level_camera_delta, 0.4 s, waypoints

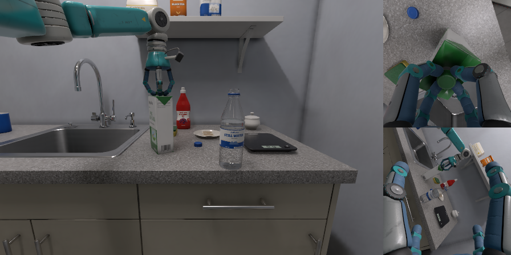R 230 -112 38, -59 7 80, 76 -27 59, 126, tips 0 -73 123, 72 0 123, 0 72 123, -72 0 123. L -107 10 588, 2 100 1, 23 1 -97, 20, tips 0 15 120, 16 0 120, 0 -18 121, -16 0 120. Camera 210, 0 21 98, 100 0 0

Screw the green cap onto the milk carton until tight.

R500500503500500500500 L498518501500536502485t500475483i466500474m500536474r534500475
